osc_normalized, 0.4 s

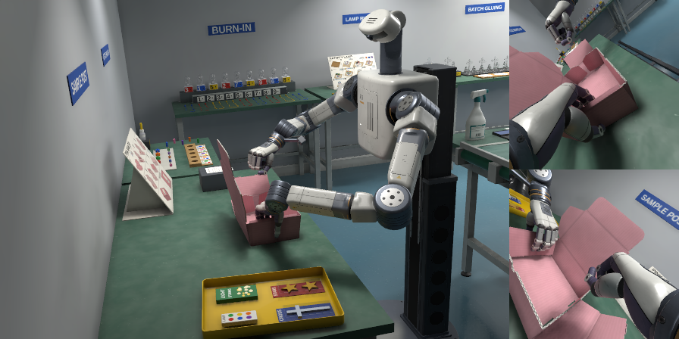R 506 -112 947, 37 22 -90, 73 53 43, 0, tips 35 65 102, 20 42 63, 5 40 64, -10 38 59, -22 37 55. L 507 122 844, 1 -20 -98, -4 98 -20, 37, tips 15 -21 124, 21 -72 126, 4 -73 126, -13 -73 121, -28 -75 109. Base. Camera 815 1592 1544, -16 -94 -31, -98 19 -7

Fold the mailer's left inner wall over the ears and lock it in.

[-0.064, 0.009, -0.014, 0.262, 0.272, -0.229, 1.00, 0.000, 0.000, 0.000, 0.000, 0.000, 0.000, 0.000, 0.000, 0.000, 0.000, 0.000, 0.000, 0.000, 0.000, 0.000, 0.000, 0.000, 0.000, 0.000, 0.000, 0.000, 0.26, 0.000, 0.000, 0.000, 0.000, 0.000, 0.000, 0.000, -0.003, -0.006, 0.000, 0.000, 0.000, 0.000, 0.000, 0.000, 0.000, 0.000, 0.000]
